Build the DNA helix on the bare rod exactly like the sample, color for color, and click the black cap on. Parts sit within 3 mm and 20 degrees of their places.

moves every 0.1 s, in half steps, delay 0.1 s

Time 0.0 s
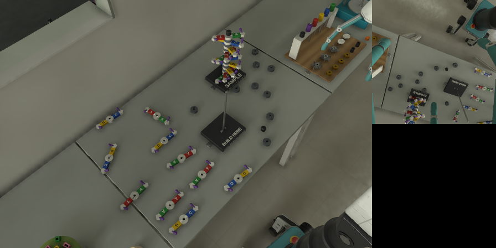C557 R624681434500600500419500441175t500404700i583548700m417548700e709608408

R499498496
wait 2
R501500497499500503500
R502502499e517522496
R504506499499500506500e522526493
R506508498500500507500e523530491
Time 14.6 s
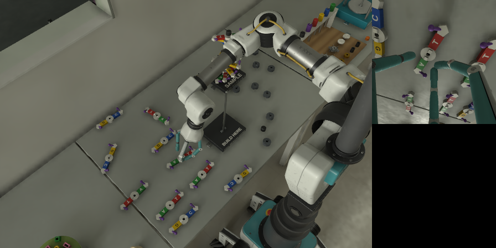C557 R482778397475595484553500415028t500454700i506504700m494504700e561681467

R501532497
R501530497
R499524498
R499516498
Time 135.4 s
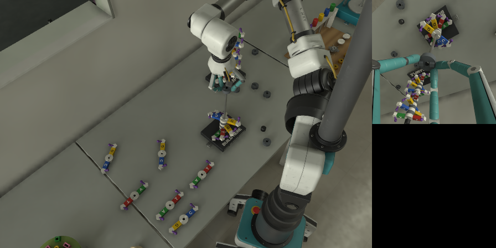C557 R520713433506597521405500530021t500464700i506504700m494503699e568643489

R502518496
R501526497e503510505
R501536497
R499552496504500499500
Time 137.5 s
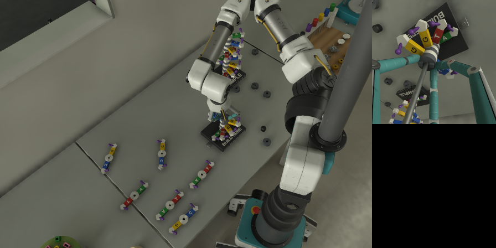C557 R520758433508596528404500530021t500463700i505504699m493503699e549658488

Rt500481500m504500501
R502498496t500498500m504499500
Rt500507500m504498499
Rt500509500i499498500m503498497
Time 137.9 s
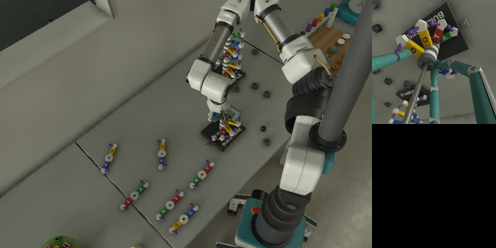C557 R520758433508596528405500530032t500447700i506503700m495504701e549658488

hold
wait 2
R496496498
R492490498
R488474493500502500500t500501500i499500500m499499500
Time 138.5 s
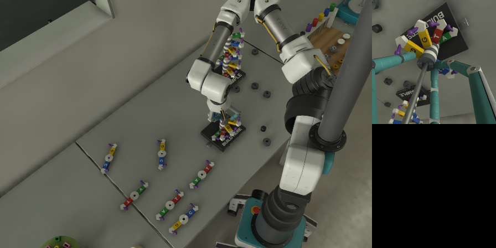C557 R520758433508596528405500530027t500454700i506503700m495504699e548658488

R487456485500506500500t500501500
R469436468500522500500t500499500
R447424451500540500500
R422424442500556500500e442462450
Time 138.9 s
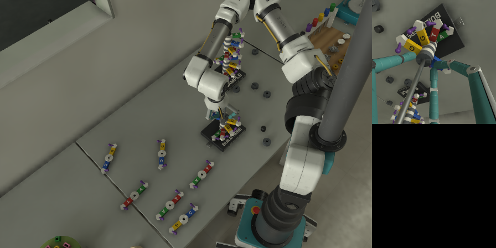C557 R518753431509596527406500533027t500454700i506503700m494503699e547655486

R405434439500564500500e433468444
R398448444500568500500e433478444
R396460448500570500500e435490448
R396470455501572502500e441498453
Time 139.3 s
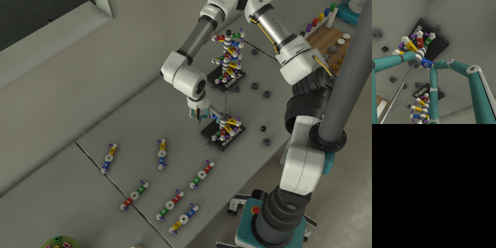C557 R504742422518596523422500562027t500453700i506503700m494503699e537649478

R398478461501572502500e446504457
R401484466501572502500e454504461
R405488471501572502500
R407494474499572503500
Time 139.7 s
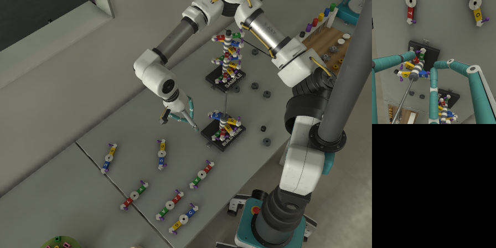C557 R488738415526595514452500588027t500453700i506503700m494503699e527649469

R409498477498572501500
R412502481498570501500
R413504482500570500500
R414508484501570502500e464522469
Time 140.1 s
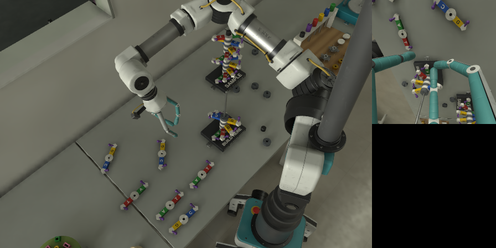C557 R473737411530596503491500600027t500453700i506503700m494503699e520652464

R414510484501572502500e468520471
R415514486501572502500
R416516487501572502500
R417520489501572502500
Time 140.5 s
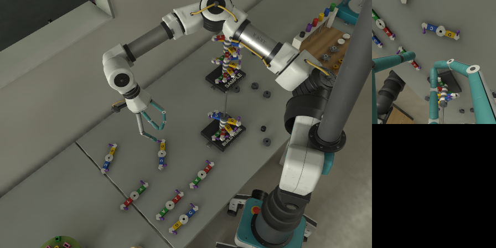C557 R459739408529595491530500595027t500453700i506503700m494503699e515655459

R417524489501572502500
R418528491499572503500
R418532491498572501500
R417534492498572501500
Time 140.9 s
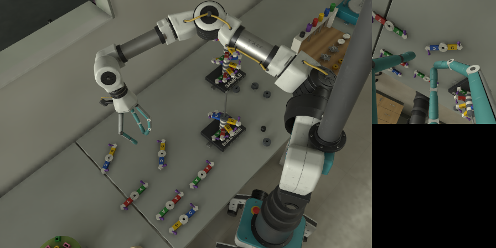C557 R445743406523596481565500576027t500453700i506503700m494503699e510660455

R417538492500572500500
R416544490501572502500
R418550491501572502500e474542469
R418560491501572502500e475548466
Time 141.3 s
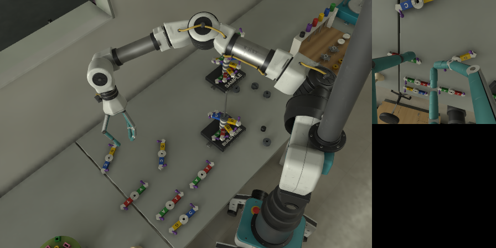C557 R431749404514595473589499545027t500453700i506503700m494503699e506667451

R418566493501572502500e472554463
R422576493499568503500e472560463
R429582493499564503500e475566464
R447582493499556503500
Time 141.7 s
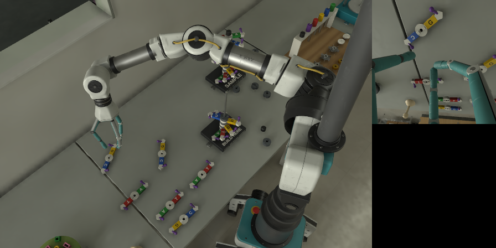C557 R417760403503595470600499507027t500453700i506503700m494503699e502675445

R461576493501546502500
R477560494501534502500e494552487
R488544496501522502500e495544493
R497528495501514502500
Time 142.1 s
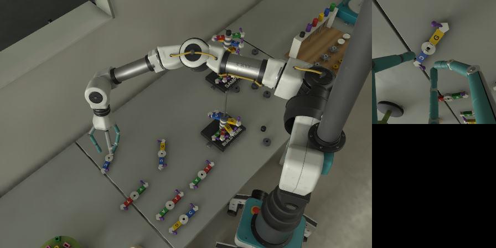C557 R409773402494595471598500479027t500453700i506503700m494503699e499683441

R501518497
R502508496500504500500
hold
hold
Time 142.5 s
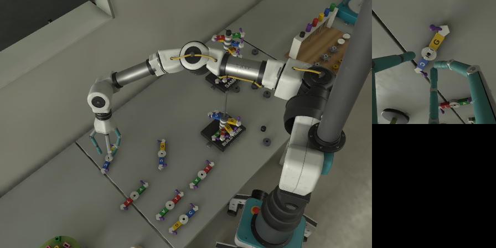C557 R408777402492595471596500473027t500453700i506503700m494503699e500686442

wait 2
R503504498
R503512498
R503522498
R503530498501502502500
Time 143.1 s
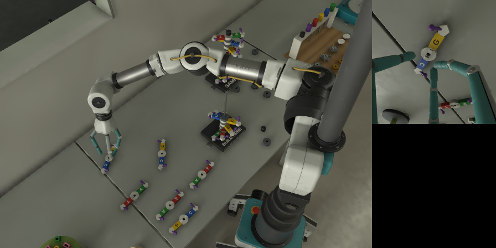C557 R408778402492595471596500473027t500453700i506503700m494503699e500687442

R503532498
R503530498
R502524499500500500500
R501516497
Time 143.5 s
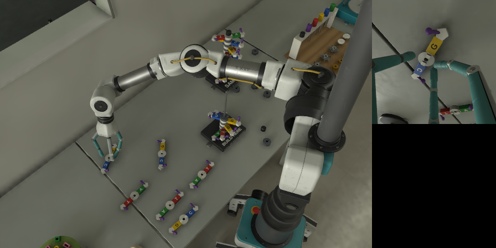C557 R408783402491595471596500472027t500453700i506503700m494503699e500690441

hold
hold
hold
hold
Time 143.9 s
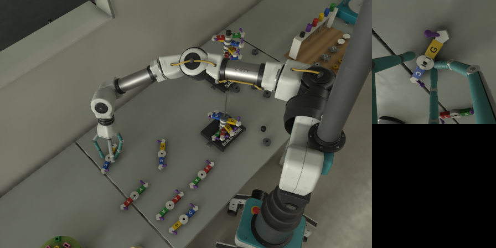C557 R408785402492595471596500472027t500453700i506503700m494503699e499692441

Rt500511500
hold
hold
Rt500507499i500499499m501500500
Rt500509499m502499500
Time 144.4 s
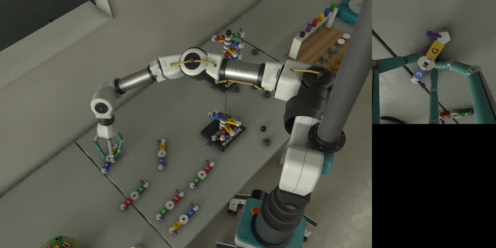C557 R408785402492595471596500472023t500461700i506504700m494504700e499692441

Rt500511499i500497498m503498500
Rt500511498i499494498m503496499
Ri498491497m503494498
Rt500509498i497489498m502492497
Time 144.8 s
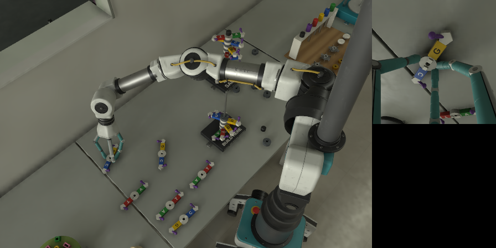C557 R408785402491595471596500472022t500465700i507506699m495505700e499692441

hold
hold
R507478500500496500500
R513456501500490500500
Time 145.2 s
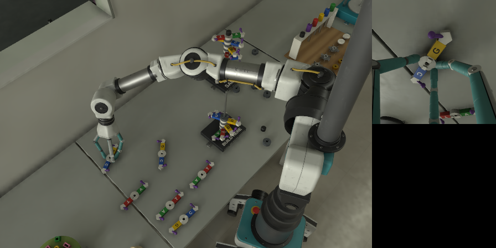C557 R408785402492595471596500472021t500464699i506504700m494503699e499692441

R530424508500482500500
R551402514500472500500
R572386521500464500500
R587380525500458500500
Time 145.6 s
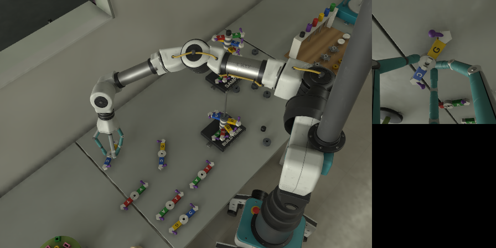C557 R412776403494595471598500480021t500464699i507504700m494503699e501685446

R599378527500452500500
R605380530502448499500e554418565
R610384529501444497500e557426558
R612386530501442497500e559432554
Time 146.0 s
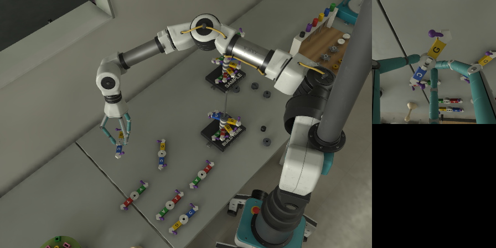C557 R426757408500595470600501505021t500464699i507504700m494503699e510670458

R615390530499440498500
R617394533499436498500
R619398535501434497500
R621402536501432497500
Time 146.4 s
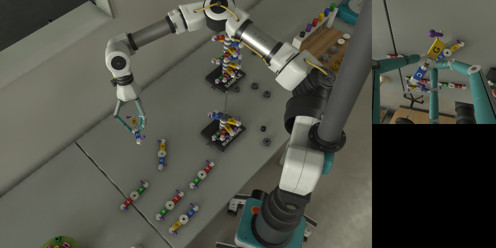C557 R445740413510596472593501537021t500464699i507504700m494503699e520659468

R624406536501430497500e566456540
R628412538501428497500e568460538
R629422540501428497500e573464540
R632430540501428497500
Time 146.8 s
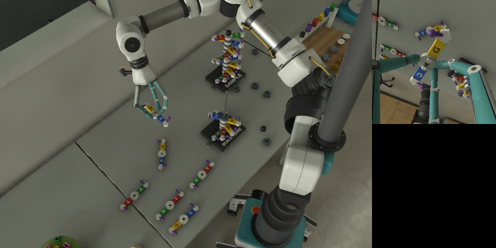C557 R466725420520596478572501569021t500464699i507504700m494503699e532652475

R635438541501428497500
R638446541501428497500
R639454543501428497500
R641460544501428497500e594500545
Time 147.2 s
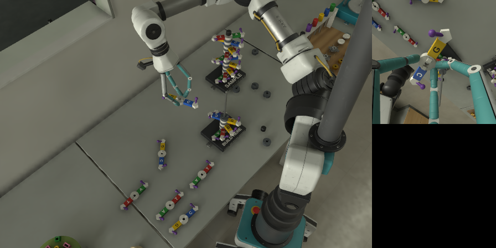C557 R487715428527596488540500592021t500464699i507504700m494503699e545648482

R640468542502430499500e597504543
R635476538502436499500e599510541
R617490533501450497500
R597502525501462497500
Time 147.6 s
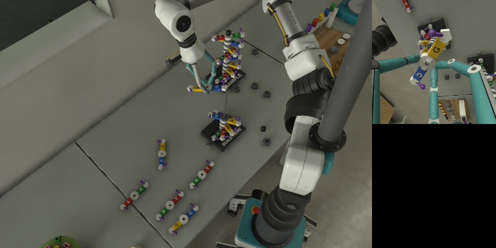C557 R510709436529596500502500600021t500464699i507504700m494503699e560648489

R569508516501476497500
R547510509
R529506504
R518504502499498498500
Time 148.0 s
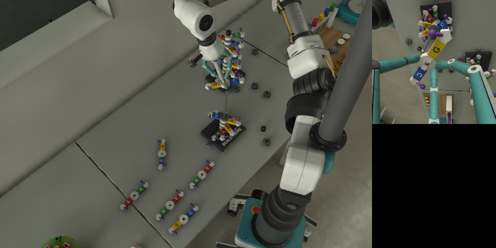C557 R523710440529596505485500599021t500464699i507504700m494503699e569651493

hold
R506500498
hold
hold
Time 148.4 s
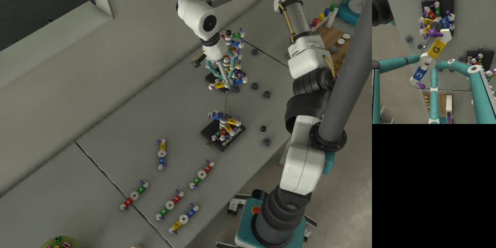C557 R525711441530595505484500599021t500464699i507504700m494503699e571652493

R500500486502496506500
R496500473503492512500
R495502467505490514500
R493504468503490515500
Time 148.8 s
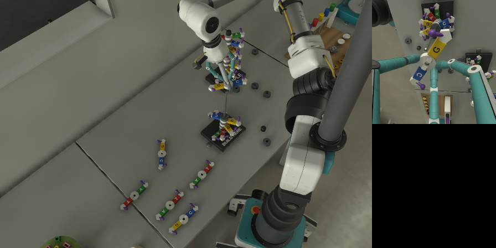C557 R525711439526596506481499598021t500464699i507504700m494503699e571652493

R495508479502494511500
R497510485
R500512490
R501514494e511504505
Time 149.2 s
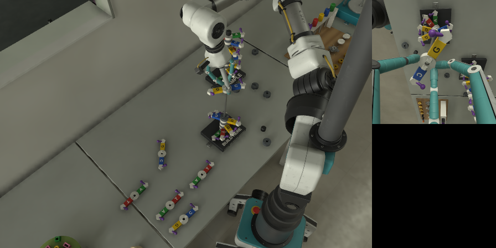C557 R524713436521597509478496597021t500464699i507504700m494503699e570651493

R501516497
R501516497
R502524496
R501532497
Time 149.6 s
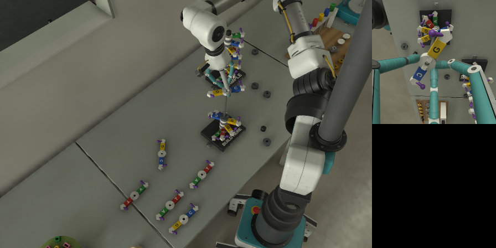C557 R523716436521597508478496597021t500464699i507504700m494503699e570651493

R501548497501500497500
R498564497501500494500
R498584497503500491500
R497600495504500488500e466532504
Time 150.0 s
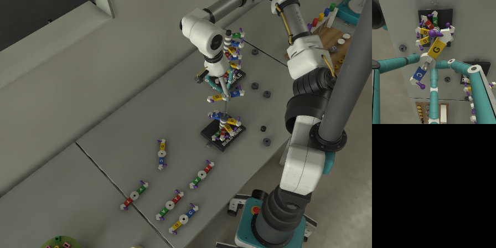C557 R523724436523597509478496597021t500464699i507504700m494503699e568654493

R498608497e467538501
R499610496501500494500e473542504
R501600497e486540507
R501586497
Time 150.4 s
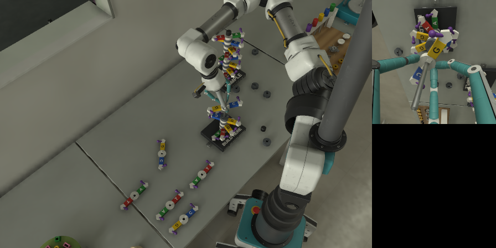C557 R523742436528596510478496597021t500464699i506504700m494503699e562659493

R502566496
R502548496
R501532497
R501520497
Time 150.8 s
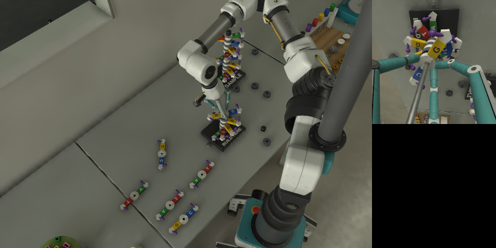C557 R523753436528595510478496597021t500464699i506504700m494503699e559664494

hold
R501504497
hold
hold
Rt500486500i499499500m501500500
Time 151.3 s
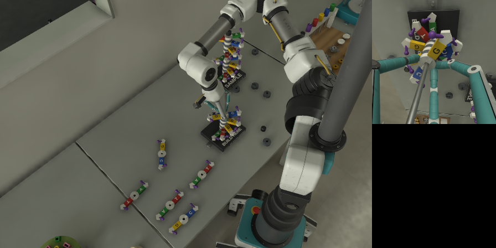C557 R523755436528596510478496597021t500464699i506504699m494503699e559665494

Rt500482500i499498500m502500500
Rt500481500i499498500m503500500
Rt500497500i499497500m504499500
Rt500507500
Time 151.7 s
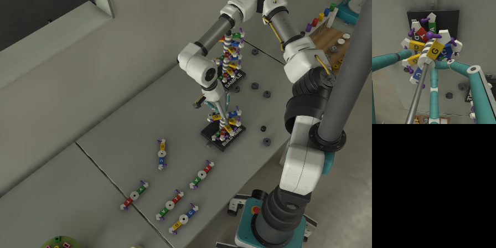C557 R523755436528596510478496597034t500445699i506504700m494504700e559665494

Rt500509500i499496499m504497499
hold
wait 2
R499496503
R497492507
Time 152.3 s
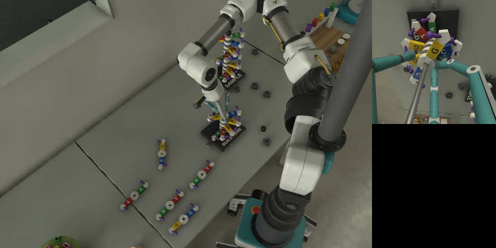C557 R523755436528596510478496597026t500454700i505503700m496503700e559665494

R493480505
R489466502500502500500t500501500i500502500m497501499
R482446505500516500500
R473434514498532501500t500499500m498501500
